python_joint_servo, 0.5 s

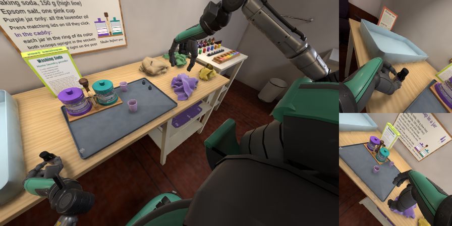R joints 116 103 -83 122 96 -77 6, 398 -391 293, 0 0 -100, 97 26 0, 48, tips 15 15 124, 24 78 126, 6 78 125, -10 40 66, -22 39 59. L joints 12 28 -51 115 -51 -82 157, 487 124 35, 89 -24 -39, -27 -96 -3, 9, tips 15 -31 124, 15 -64 125, 6 -45 62, -10 -43 56, -22 -41 51. Torso joints 243. Base. Head -42 42. Camera 115 -56 494, 46 -50 -73, -66 -74 8
right.servo_j([2.024, 1.790, -1.454, 2.126, 1.683, -1.338, 0.097])
right.gripper.move(0.048)
right.move_thumb(0.015, 0.015, 0.124)
right.move_index(0.024, 0.078, 0.126)
right.move_middle(0.006, 0.078, 0.125)
right.move_ring(-0.010, 0.040, 0.066)
right.move_little(-0.022, 0.039, 0.059)
left.servo_j([0.206, 0.487, -0.896, 2.003, -0.890, -1.428, 2.738])
left.gripper.move(0.009)
left.move_thumb(0.015, -0.031, 0.124)
left.move_index(0.015, -0.064, 0.125)
left.move_middle(0.006, -0.045, 0.062)
left.move_ring(-0.010, -0.043, 0.056)
left.move_little(-0.022, -0.041, 0.051)
torso.move(0.243)
base.move(0.000, 0.000, 0.000)
head.move(-0.733, 0.734)

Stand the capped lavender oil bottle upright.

right.move_little(-0.022, 0.039, 0.060)
left.gripper.move(0.013)
left.move_thumb(0.015, -0.028, 0.124)
left.move_index(0.015, -0.068, 0.125)
left.move_ring(-0.010, -0.044, 0.055)
left.move_little(-0.021, -0.041, 0.051)
